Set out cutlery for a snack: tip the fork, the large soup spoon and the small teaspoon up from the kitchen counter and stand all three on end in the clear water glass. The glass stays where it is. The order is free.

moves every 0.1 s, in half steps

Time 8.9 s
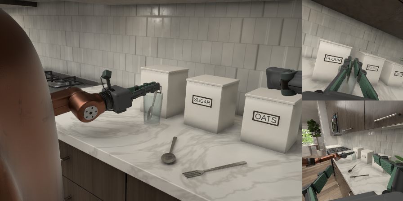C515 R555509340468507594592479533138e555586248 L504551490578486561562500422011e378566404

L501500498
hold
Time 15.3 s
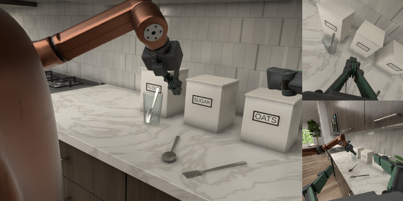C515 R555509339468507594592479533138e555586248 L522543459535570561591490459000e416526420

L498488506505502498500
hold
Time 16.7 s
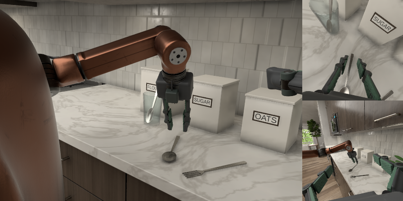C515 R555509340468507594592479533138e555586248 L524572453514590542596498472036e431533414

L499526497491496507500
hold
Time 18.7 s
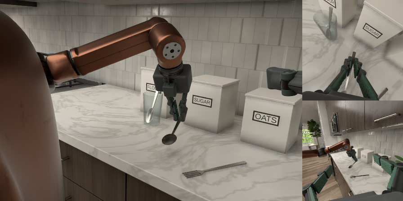C515 R555509339468507594592479533138e555586248 L525562454524583551594494466010e427532416

L490376537532516478500
L485382544532516478500
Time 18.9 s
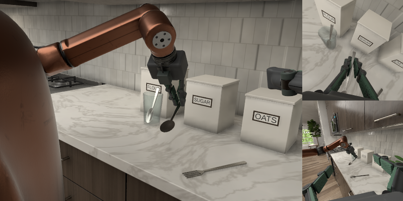C515 R555509339468507594592479533138e555586248 L524553456530577556592492462010e421528418

L481392548532516478500
L478402551532516478500
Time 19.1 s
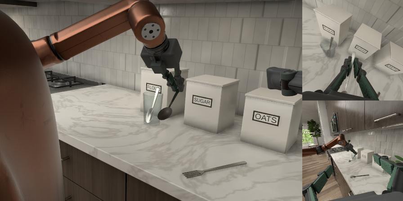C515 R555509339468507594592479533138e555586248 L522541462539567563589490455010e415526420

L477410553532516478500
L475416554532516478500
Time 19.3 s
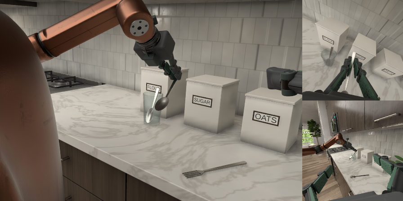C515 R555509339468507594592479533138e555586248 L520533467547558567586489449010e409525421

L475424554532516478500
L472432556533516476500
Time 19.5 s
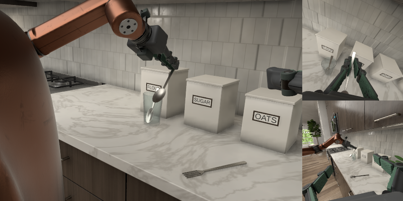C515 R555509339468507594592479533138e555586248 L518527470552550569583489445010e402525421

L469440557533516476500
L469446557535516477500
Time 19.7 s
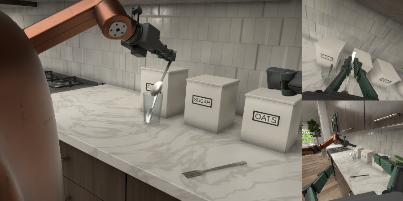C515 R555509339468507594592479533138e555586248 L515521477560536571578489439010e395526421

L469456557535516477500
L472464556534516479500
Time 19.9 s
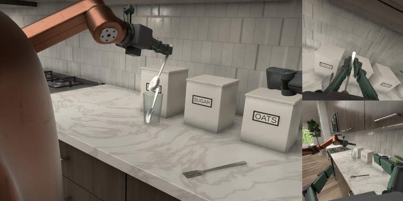C515 R555509339468507594592479533138e555586248 L512517482566524571574491434010e388527420

L474476556532516478500
L476484555533516476500
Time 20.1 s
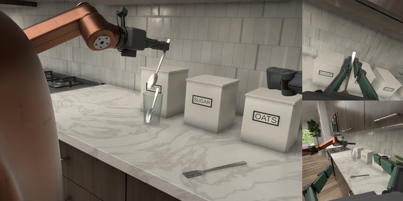C515 R555509339468507594592479533138e555586248 L510514487571512570570493429010e383529419

L479494543533516476500
L481500531532516478500
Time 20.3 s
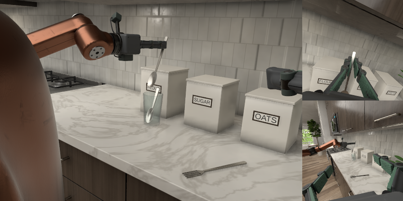C515 R555509340468507594592479533138e555586248 L508514491575500566566496425010e379532418

L485506516527512480500e485556483
L491506507521510485500e495554485
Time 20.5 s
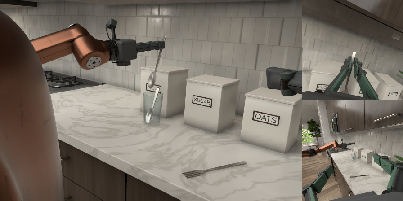C515 R555508340468507594592479533138e555586248 L507515493577490563563498422010e377536417

L495506502
L497500501506502496500
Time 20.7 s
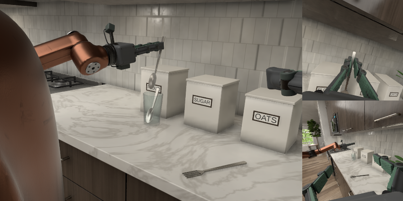C515 R555509340468507594592479533138e555586248 L506515493578486561562500421010e377541416

hold
hold
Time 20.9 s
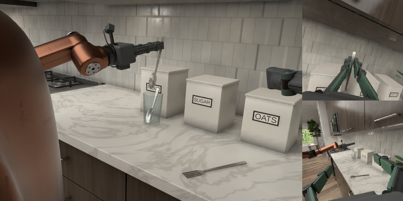C515 R555509339468507594592479533138e555586248 L506515493578486561562500421010e377541415

hold
L501518498
L502538494e507540488
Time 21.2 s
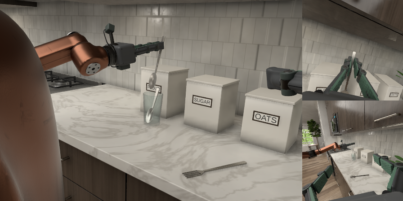C515 R555509340468507594592479533138e555586248 L506516493578486561562500421010e377542415

L500564494499500502500e510562480
L500576494e512574475
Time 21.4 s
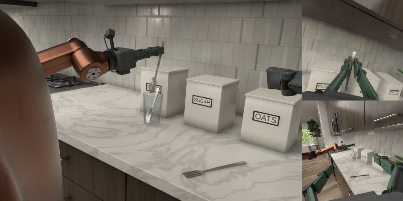C515 R555509339468507594592479533138e555586248 L507519492578486561562500421010e378547414

L500584496499500502500e511572472
L501584496499500502500e510564474
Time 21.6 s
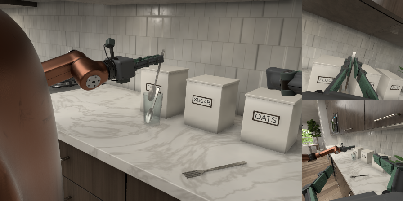C515 R555509340468507594592479533138e555586248 L507529492578487561562500421010e379553411

L501576498497500503500
L501566498
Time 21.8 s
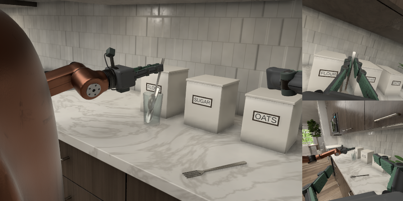C515 R555509340468507594592479533138e555586248 L507536492578488561562500421010e380558409

L503550499497500501500
L502542501499500504500
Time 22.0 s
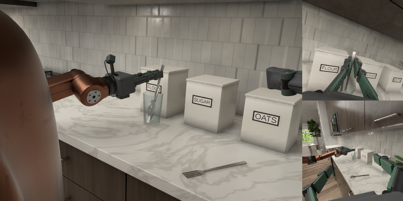C515 R555509340468507594592479533138e555586248 L507541492578489561562500421010e380560408

L502530501
L502520501
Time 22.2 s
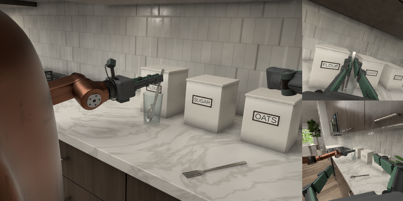C515 R555509340468507594592479533138e555586248 L507544492578490561562500421010e380561408

L500512500497500501500
hold
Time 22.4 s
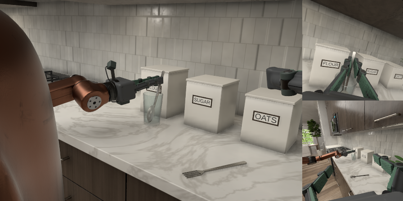C515 R555509340468507594592479533138e555586248 L507546492578490561562500421010e380561408

hold
hold
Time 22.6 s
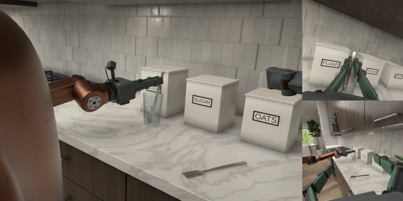C515 R555509340468507594592479533138e555586248 L507546492578491561562500421010e380561408

L501498498500500500513
hold
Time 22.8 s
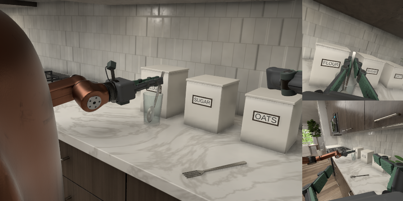C515 R555509340468507594592479533138e555586248 L507546492578491561562500421011e380561408

hold
hold
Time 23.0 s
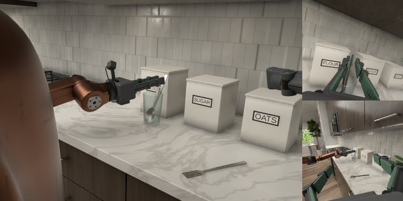C515 R555509339468507594592479533138e555586248 L507546492578491561562500421023e380561408

L498500499
L490494492499500502500
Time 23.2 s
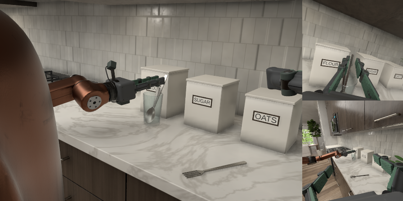C515 R555509340468507594592479533138e555586248 L507546492578491561562500421023e380561408

L479484483499500504500
L458470469495502509500
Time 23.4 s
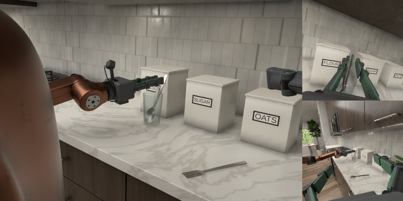C515 R555509340468507594592479533138e555586248 L506545491578492561562500421023e378561407

L448462452490502515513
L465464424486504525500e438454504
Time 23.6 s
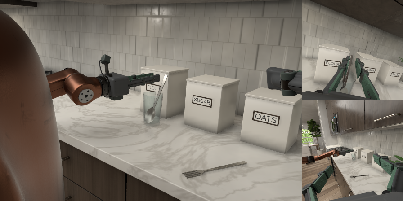C515 R555509340468507594592479533138e555586248 L501542487579497561561500421023e372559407

L498474400482506530500
L538490390481508533500
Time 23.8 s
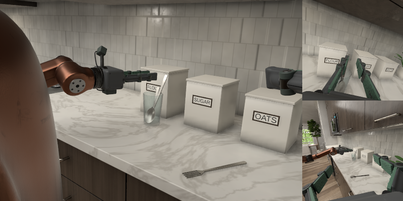C515 R555508340468507594592479533138e555586248 L499539479580507560560502420035e368555407

L565506392478508534500
L581518396480508535500
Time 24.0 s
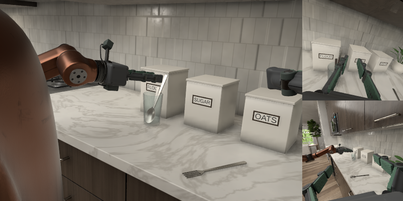C515 R555509339468507594592479533138e555586248 L505539469580519557558502419036e372553410

L586524400480508535500e594472534
L589528404481506533500e606472530
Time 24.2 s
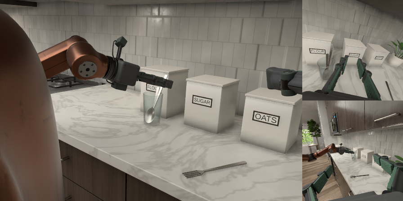C515 R555509340468507594592479533138e555586248 L513542460578531554556504417036e380551413

L589530408478506534500
L591536409478506534500
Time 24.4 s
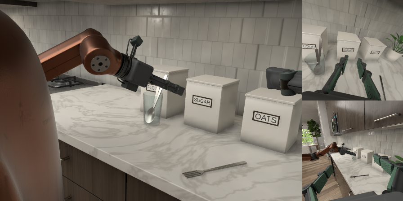C515 R555509340468507594592479533138e555586248 L521544452575542551554504416036e390549415

L590538411480508535500
L590542411480508535500
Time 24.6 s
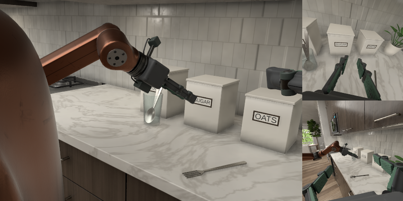C515 R555509340468507594592479533138e555586248 L529548444571553546552504415036e402546416

L587544414480508535500
L586550416479506533500
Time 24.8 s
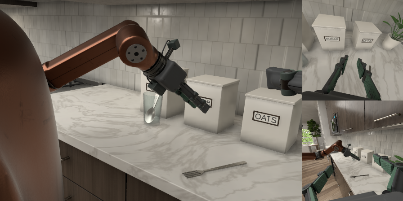C515 R555509340468507594592479533138e555586248 L538552436566564540550504413036e414543416

L586556417479506533500
L582564422481506533500
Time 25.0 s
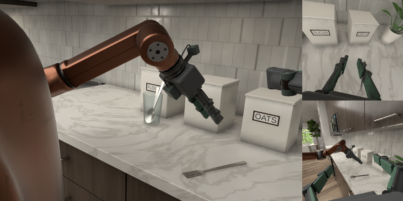C515 R555509339468507594592479533138e555586248 L546557428559573535548503412036e426541414

L576572426481508533500
L560576440481506533500
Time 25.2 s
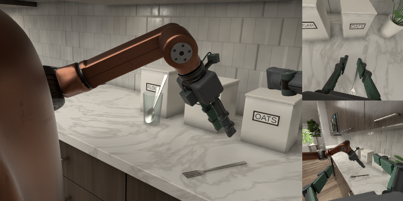C515 R555509339468507594592479533138e555586248 L553563422552581529545503411036e437539410

L545574455481506533500
L525560473483506528500
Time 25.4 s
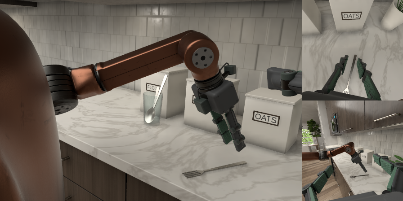C515 R555509339468507594592479533138e555586248 L558571417543587522544502410036e446537406

L512548485486504520500
L502526494
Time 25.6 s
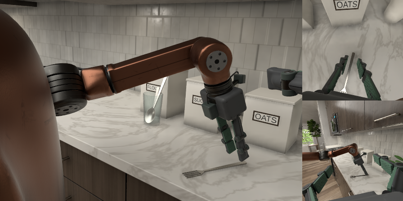C515 R555509339468507594592479533138e555586248 L559576415536592517542500409036e451536403

L500510500
hold
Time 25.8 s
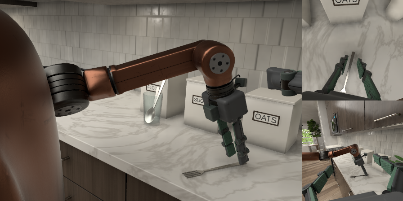C515 R555509339468507594592479533138e555586248 L559577415535592516542500409036e452536403

hold
L500512500500500500486
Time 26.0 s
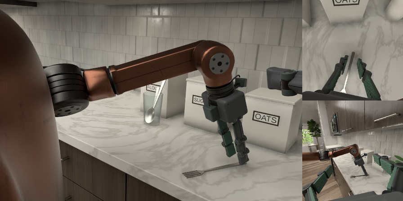C515 R555509339468507594592479533138e555586248 L560577415535592516542500409036e452536403

L499524502
L497528501
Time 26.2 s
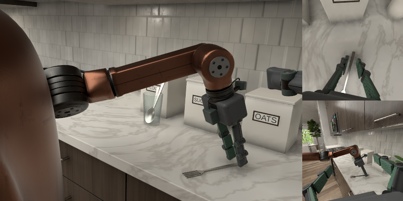C515 R555509339468507594592479533138e555586248 L559580415535592516542500409026e452537402

L499520502
L498510499
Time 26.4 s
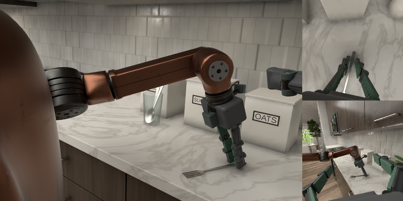C515 R555509339468507594592479533138e555586248 L559581415535592516542500409022e451538402

L498504499500500500478
L498506499
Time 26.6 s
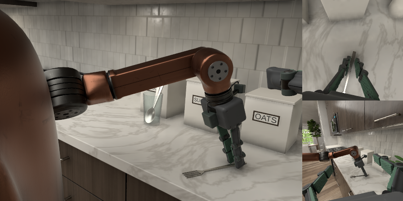C515 R555509339468507594592479533138e555586248 L559581416535592516542500409016e451538402

hold
hold
